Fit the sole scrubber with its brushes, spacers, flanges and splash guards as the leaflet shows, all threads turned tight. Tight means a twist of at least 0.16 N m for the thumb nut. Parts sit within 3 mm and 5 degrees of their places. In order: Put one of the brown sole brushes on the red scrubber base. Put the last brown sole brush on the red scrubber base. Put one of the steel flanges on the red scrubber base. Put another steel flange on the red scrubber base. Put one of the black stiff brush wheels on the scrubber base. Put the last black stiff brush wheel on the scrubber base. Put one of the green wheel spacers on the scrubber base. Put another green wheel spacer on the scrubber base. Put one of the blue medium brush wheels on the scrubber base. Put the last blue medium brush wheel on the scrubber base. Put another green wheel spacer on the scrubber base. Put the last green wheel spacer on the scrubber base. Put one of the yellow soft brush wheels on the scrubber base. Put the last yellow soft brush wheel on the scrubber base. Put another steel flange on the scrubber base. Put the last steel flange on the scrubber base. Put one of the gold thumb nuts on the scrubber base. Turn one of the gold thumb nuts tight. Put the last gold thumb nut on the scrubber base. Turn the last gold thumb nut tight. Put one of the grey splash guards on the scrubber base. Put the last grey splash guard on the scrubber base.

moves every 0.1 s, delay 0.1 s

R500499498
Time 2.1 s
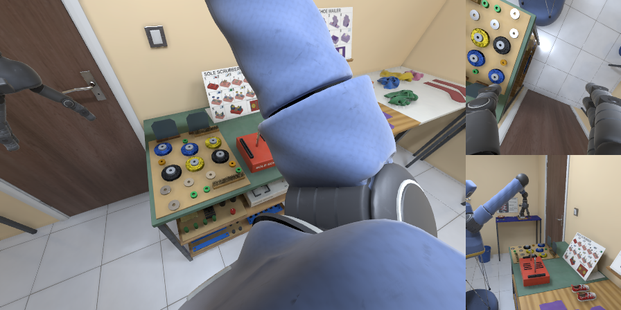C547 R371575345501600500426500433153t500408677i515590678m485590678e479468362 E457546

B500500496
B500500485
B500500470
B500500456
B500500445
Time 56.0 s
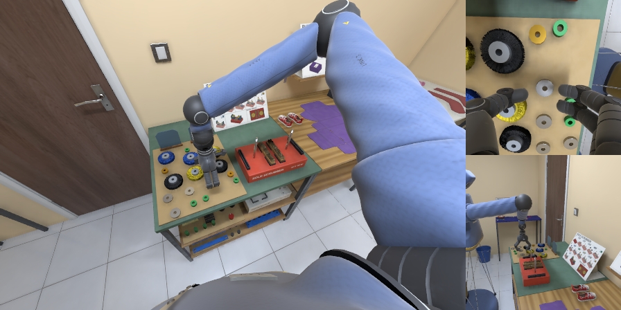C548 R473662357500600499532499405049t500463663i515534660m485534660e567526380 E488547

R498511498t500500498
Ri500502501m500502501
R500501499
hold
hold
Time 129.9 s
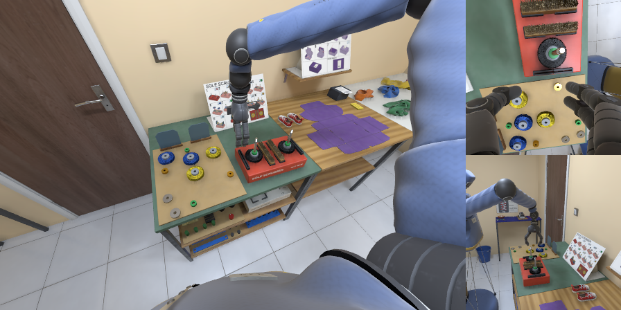C548 R505625391501600497514497401089t500444676i515555678m485555678e605502363 E488547

R445517505501515501500e452516521
R446521505501515501500t500498499e452520520
R447523505501515501500e451522518
R447523505502514501500e451521515
R447524505502514500500
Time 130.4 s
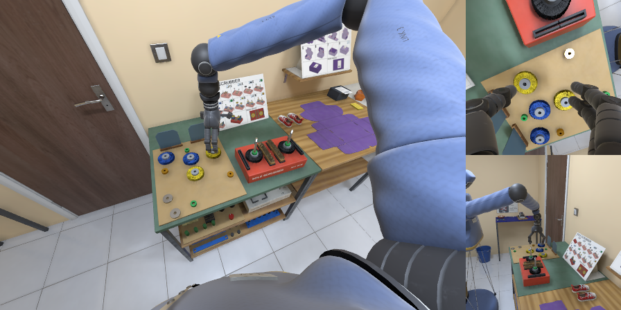C548 R477636394500600498487498401101t500437676i515561678m485561678e578508373 E488547

R448525505501514500500
R449527506501513501500
R451529505502510501500
R457532504502507501500e456527505
R465534503501504500500
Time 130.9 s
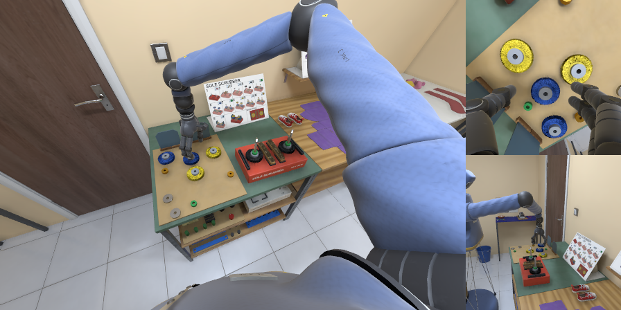C548 R450651397500600499466499406102t500437676i515561678m485561678e552521379 E488547

R480529502
R492521501501500501500
R499510500
hold
hold
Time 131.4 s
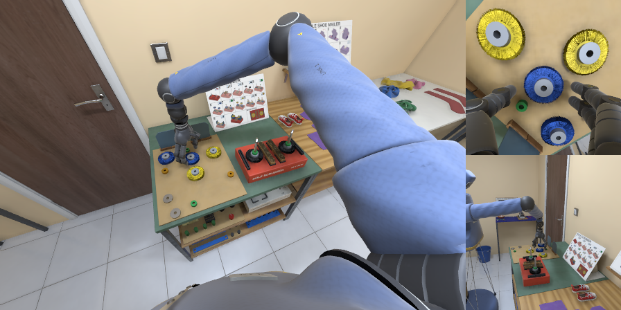C548 R443662398500600499463499407102t500437676i515561678m485561678e541531381 E488547

hold
R499499500500501500500
R500501500500505500500
R501503499500508500500
R501504498500506500500
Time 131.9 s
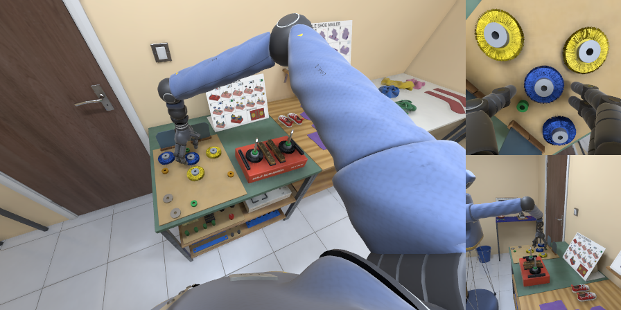C548 R443663399500600500458499409102t500437676i515561678m485561678e542532381 E488547

R500504498
R500504499
R500504499
R500504499
R499504499
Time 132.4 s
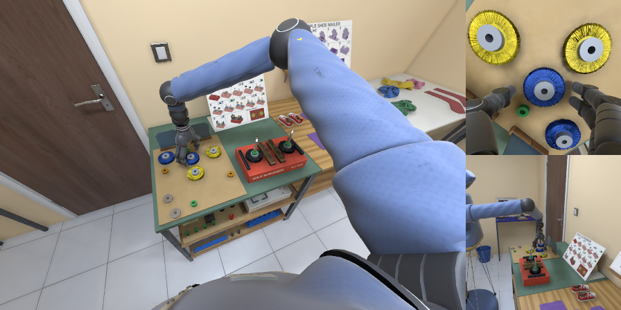C548 R443665399500600499456499410102t500437676i515561678m485561678e542534381 E488547

R499504499
R499504499
R500504499
R500503499
hold
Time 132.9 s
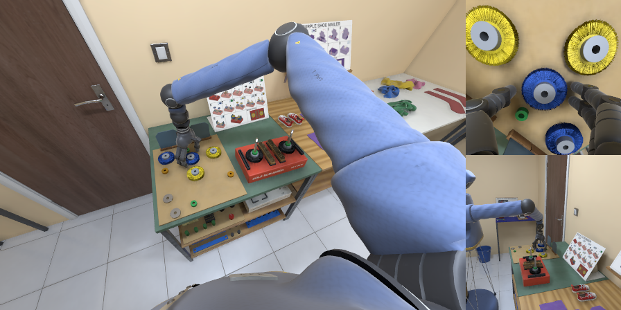C548 R443668399500600499456499410102t500437676i515561678m485561678e541536382 E488547

hold
R499499498
hold
R499499499
hold
Rt500506500i500495500m500495500
hold
Rm500495500
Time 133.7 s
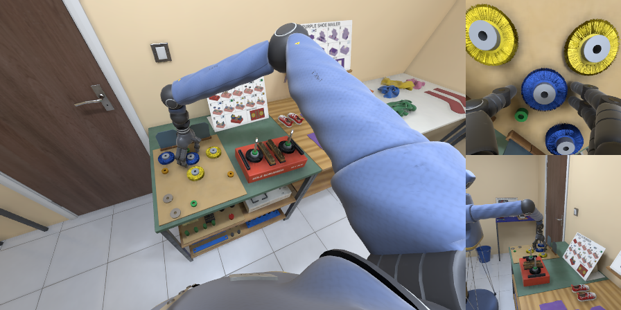C548 R443669399500600499456499410098t500440676i515560678m485559678e541536382 E488547

Ri500495500m500495500
Ri500495500m500495500
Rt500501500i500495500m500495500
Rt500503500i500495500m500495500
Rt500504500i500495500m500495500
Rt500505500i500495500m500495500
Rt500501500i500500499m500499500
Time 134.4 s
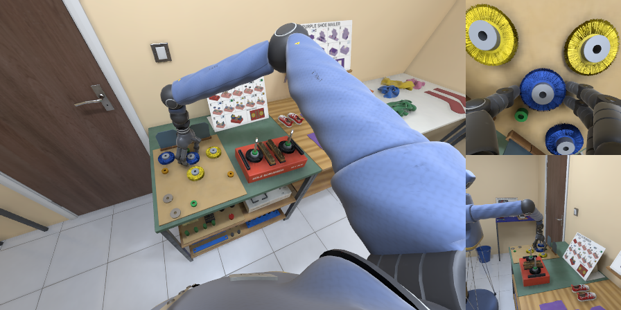C548 R443669399500600500456499410083t500445677i515551678m485550678e541536382 E488547

Rt500506500i500496500m500496500
Rt500512499i500492499m500492499
Rt500517499i500488499m500488499
Ri500488499
R499497499t500516499i500486499m500487499
R499493499
R500485499
R502475499t500516498e503484498
R509465499e510476497
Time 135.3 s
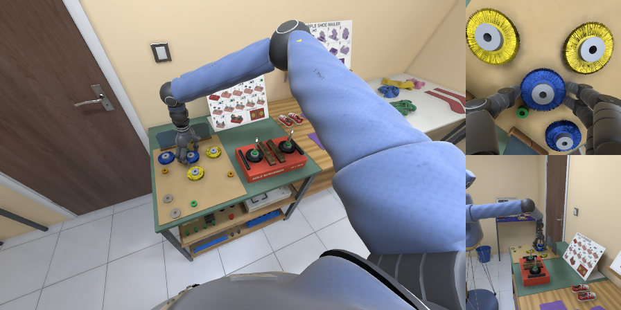C548 R443665398499600500456499410080t500447677i515550678m485549678e542534381 E488547

R518456499500499500500
R529454500500497500500
R537456501500495500500
R544462501500493499500
R547467501500491499500e544475491
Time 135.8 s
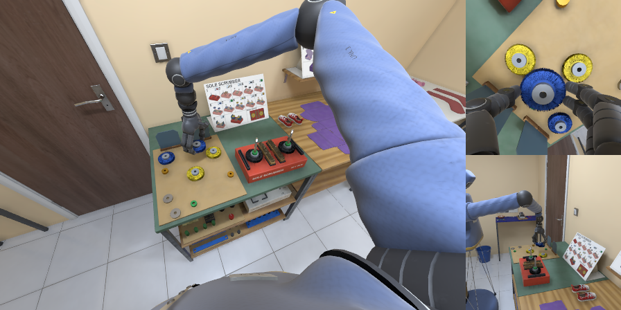C548 R457644399499600500461500408080t500447676i515550678m485549678e556520379 E488547

R550470501499490499500e546476489
R552473501499489499500e548480488
R553475501500488499500e549484487
R554478501500488499500e549486485
R554479501499488499500e549489484
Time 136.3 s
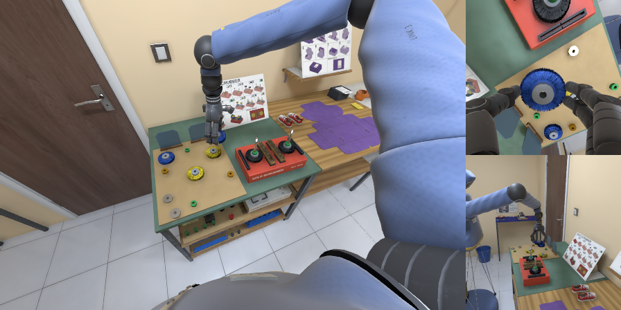C548 R484629400499600501480500402080t500447676i515550678m485549678e581507373 E488547

R554481501499488499500e548490482
R555482502500488499500e548491480
R555483502500489499500e547492479
R555483501500489499500e546495478
R555484501500488499500e545496476
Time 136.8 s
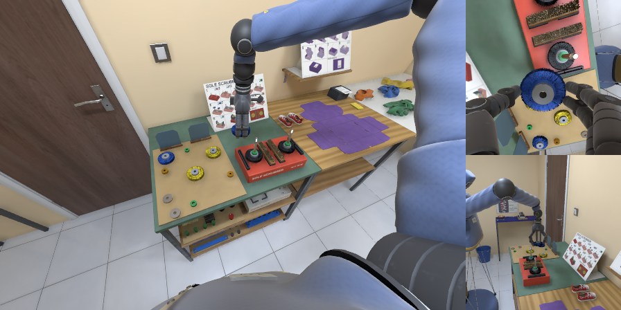C548 R513620401499600500501500400080t500447676i515550678m485549678e608501362 E488547

R555484501500488499500e544497474
R555483501500488499500e543498473
R555484501500489499500e541501473
R556485501500490499500e540503473
R556488501500492499500e538505473
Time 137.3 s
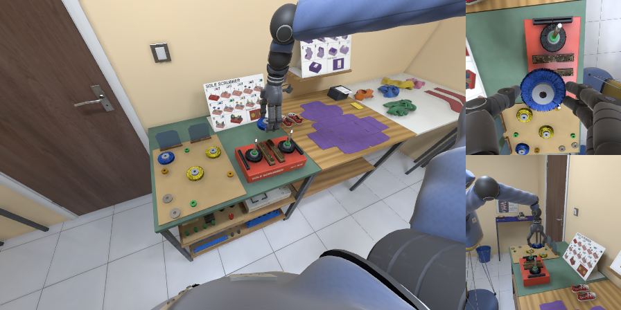C548 R543612402499600500523500403080t500447676i515550678m485549678e631499347 E488547

R557492501500494499500e536508473
R552501501500495499500e532513477
R545511501e526516483
R531517501500499499500
R515517500
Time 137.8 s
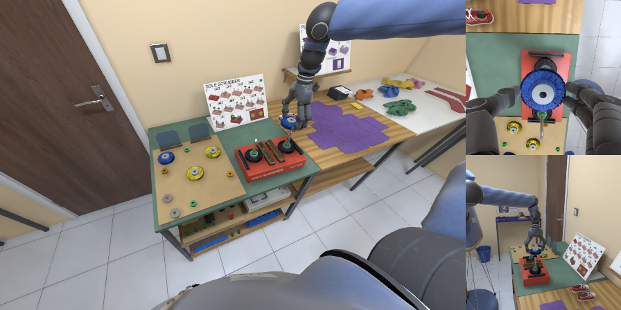C548 R570614403499600500532500405080t500447676i515550678m485549678e649504333 E488547

R503512499
hold
hold
hold
hold
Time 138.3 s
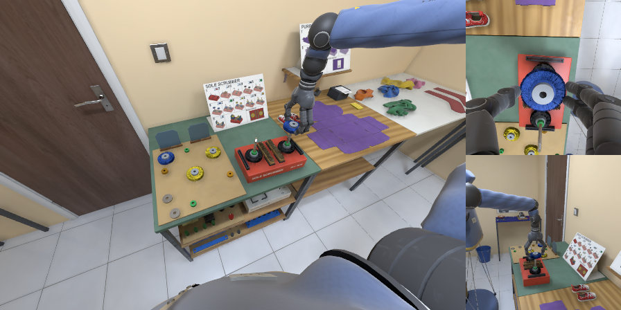C548 R572618402500600500532500405080t500447676i515550678m485549678e652508332 E488547

R499499499
R499500498
R499502498
R499503498
R499504498
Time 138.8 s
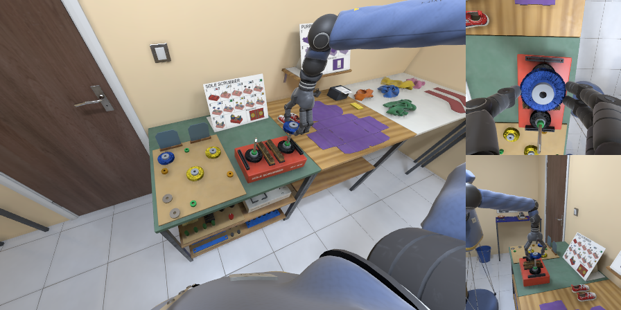C548 R572619402500600500532500405080t500447676i515550678m485549678e652508332 E488547

R499504499
R499504499
R499503499
R499503498
R499504499
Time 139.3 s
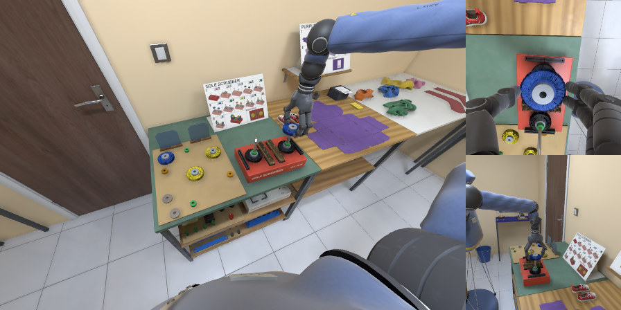C548 R572622402500600500532500405080t500447676i515550678m485549678e652509333 E488547

R499504499
R499504499
R499503499
R499503499
R499503498
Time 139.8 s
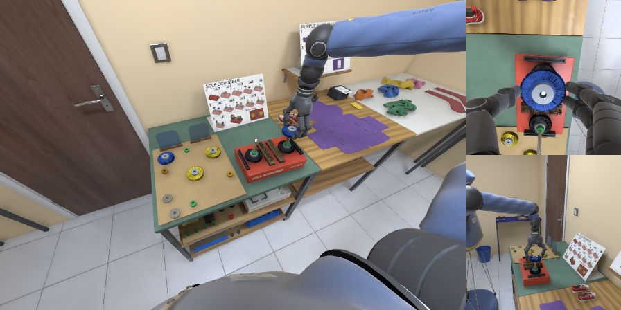C548 R572625402500600500532500405080t500447676i515550678m485549678e652511334 E488547

hold
R499500499
hold
hold
R499507499e499502502
R500516499
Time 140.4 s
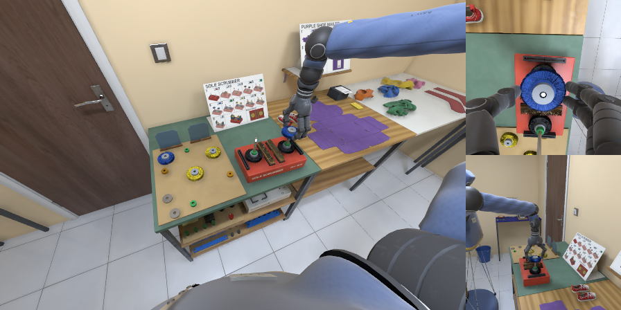C548 R572626402500600500532500405080t500447676i515550678m485549678e652512334 E488547

R500523499
R499525499
R499523499
R499519499
R499512499
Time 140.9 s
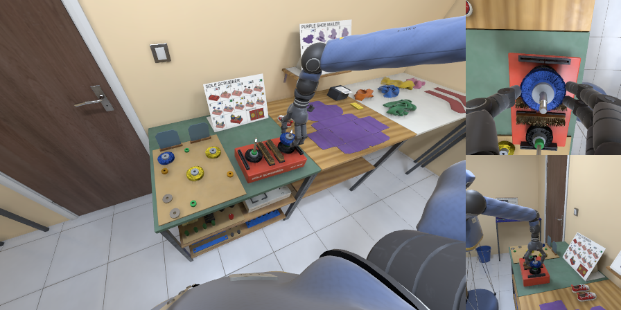C548 R572638402500600499532499405080t500447676i515550678m485549678e651516337 E488547

R499507499
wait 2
Rt500508500i500493500m500493500
Rt500501500i500500501m500500501
R499499499t500499500i500502500m500502500
R499497499t500497500i500503500m500503500
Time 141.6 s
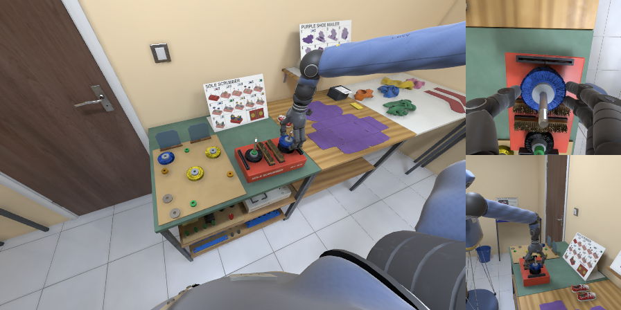C548 R572642402500600500532500405082t500446676i515552679m485550678e651518338 E488547

R500490499t500496500i500503500m500503500e500495498
R499481498t500492500i500507500m500509500
R495466498i500508500m500509500
R489457498
R475456499500499500500e485478504
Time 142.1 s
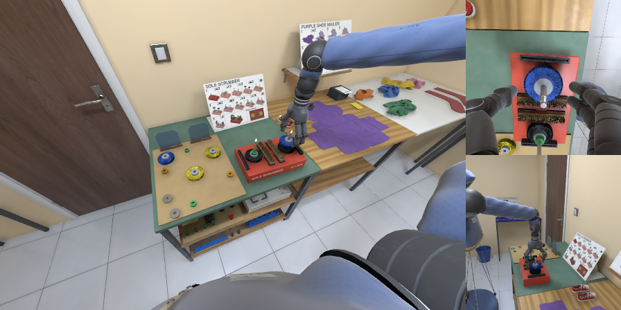C548 R571632402500600500532500405099t500438676i515559678m485559678e651515336 E488547

R461462497499498499500e474475513
R449471498499497499500e467478520
R444480498500497500500e464483523
R443489497500496500500e462487524
R443493497500495500500e460490525
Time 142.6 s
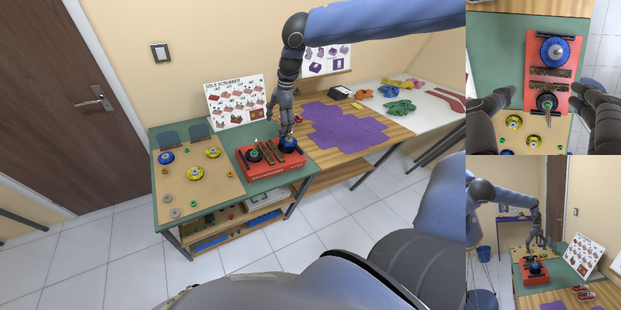C548 R548617402500600500536500407101t500437676i515561678m485561678e638502343 E488547

R442496497500493501500e458493525
R442498498500493501500e458495524
R442501497500493501500e456498523
R441502497500493501500e455499522
R442503497500493501500e454500521
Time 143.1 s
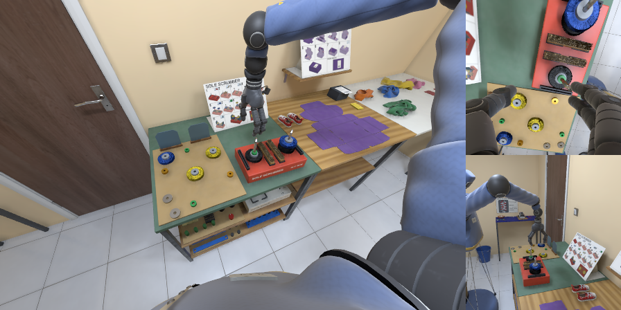C548 R518617401500600500547499412101t500437676i515561678m485561678e615497356 E488547

R442504497500492501500e453502520
R443506497501492500500e452505519
R443506497501493500500e451505517
R442506497500493501500e450503514
R442506498500493501500e450504512
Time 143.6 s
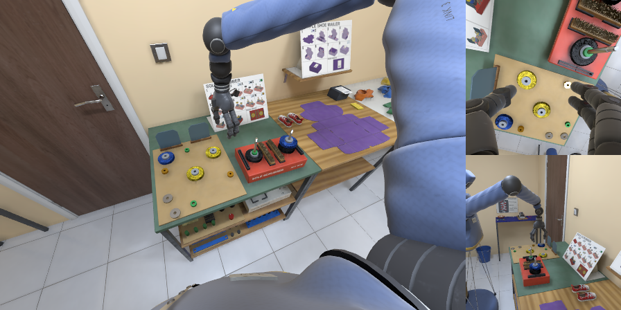C548 R488620401501600500558499419101t500437676i515561678m485561678e588497366 E488547

R443508497501493501500
R443508497501493501500
R443510497500492501500
R444511498500493500500
R444513497501493500500e445511503
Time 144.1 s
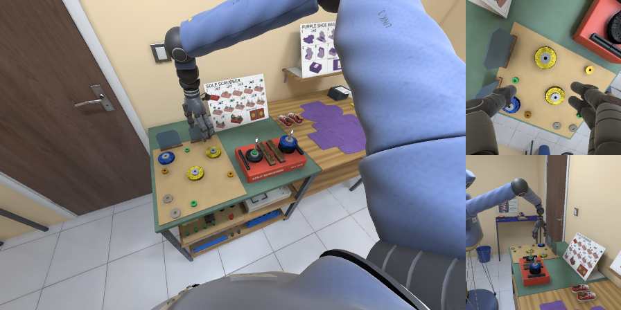C548 R458625400500600499569499428101t500437676i515561678m485561678e560500372 E488547

R444515497501493501500e446512501
R445517497501493501500
R447519498501494501500
R448524498501494501500
R450528498501495501500
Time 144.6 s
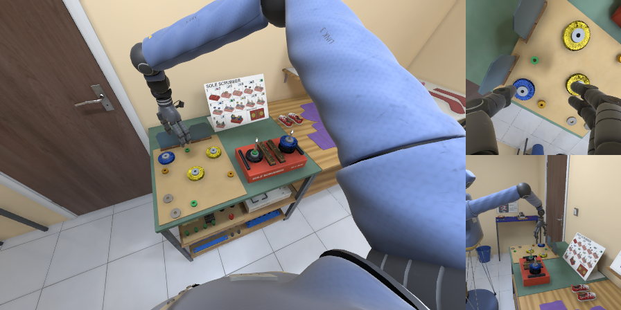C548 R430635400500600499577499436101t500437676i515561678m485561678e531507373 E488547

R455534497501497500500
R461538498501498500500
R471541498501498501500
R482541499
R492532499e486523500
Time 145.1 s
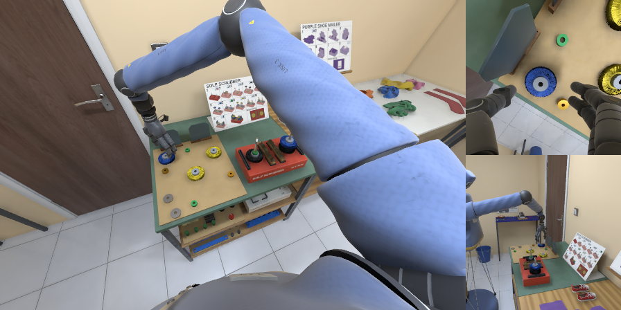C548 R410655400501600499581499441101t500437676i515561678m485561678e508522371 E488547

R498519499
R501507499
hold
R500499500500500500500
hold
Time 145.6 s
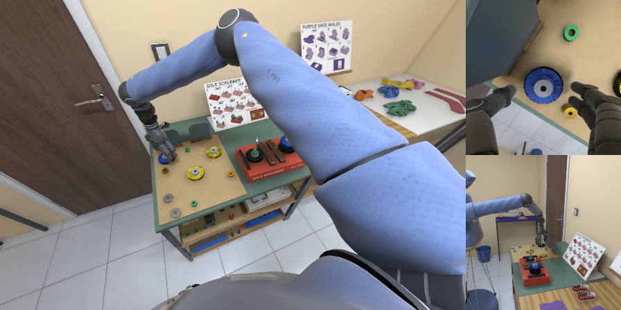C548 R408662399500600500581500441101t500437676i515561678m485561678e505528371 E488547

hold
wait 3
R501499499
hold
hold
hold
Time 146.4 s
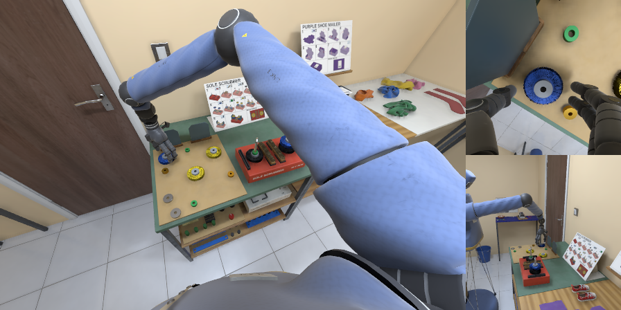C548 R409662400500600500581500441101t500437676i515561678m485561678e505528371 E488547

R499500499
R499502500
R499504500
R500504500
R500504499
R500504499
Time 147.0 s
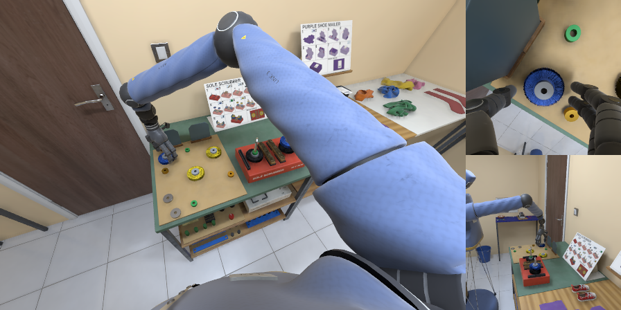C548 R409664400500600500581500441101t500437676i515561678m485561678e504529371 E488547

R500504498
R500504499
R499504499
R499504499
R500503499
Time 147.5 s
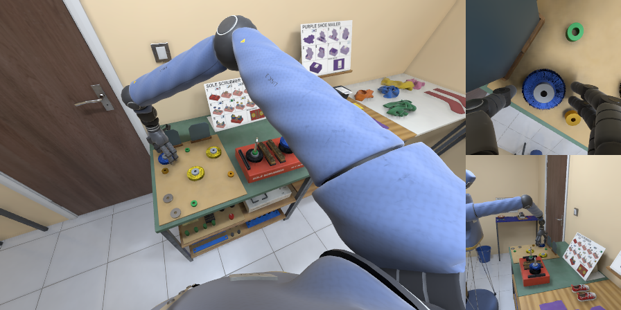C548 R409667400500600500581500441101t500437676i515561678m485561678e504531372 E488547

R500503499
R500502499
hold
hold
Rt500507500i500497500m500496500
Rt500508500i500496500
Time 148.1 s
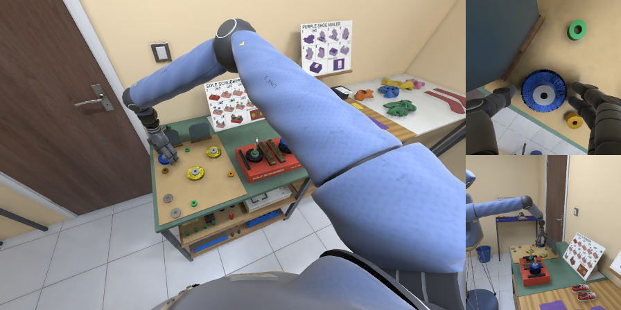C548 R409668400500600500581500441101t500437676i515561678m485561678e504532372 E488547

Ri500496500m500496500
Rt500502500i500496500m500496500
Ri500496500m500495500
Ri500495500
Rt500502500i500495500m500495500
Rt500505500i500495500m500495500
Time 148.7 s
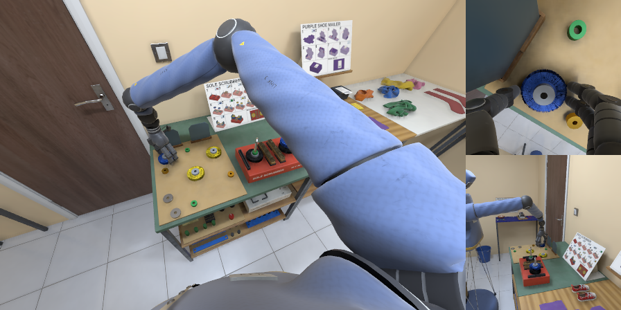C548 R409668400500600500581500441087t500444676i515554678m485554678e504532372 E488547

Ri500495500m500495500
Rt500499500i500495500m500501500
Rt500503500i500498500m500498500
Rt500510499i500494499m500493499
Rt500517499i500490499m500488499
Rt500517499i500489499m500488499
Rt500517498i500488499m500487499
R500495499i500487499m500486499
R500490499
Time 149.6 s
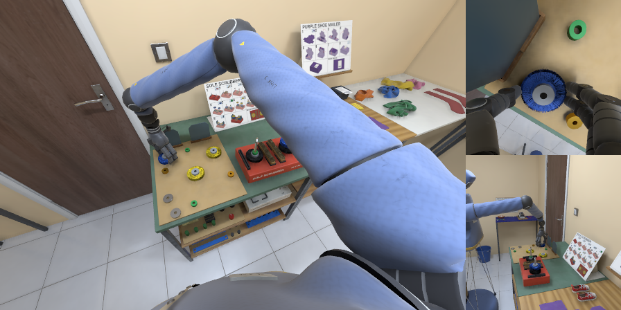C548 R409668400500600500581500441081t500448677i515550678m485551678e504532372 E488547

R500481499
R500473498
R505464498
R513460498
R527461497500501500500
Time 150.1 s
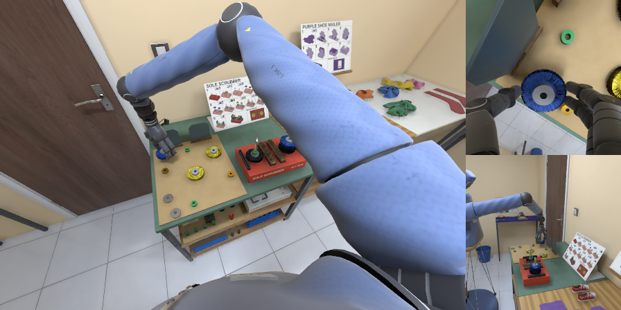C548 R410656400500600500581500441081t500448676i515550678m485551678e507525371 E488547

R539466495500503500500
R548472495499505500500e546477507
R550476495499506499500e548480506
R551479494499507499500e549486506
R551481494499509499500e551489505
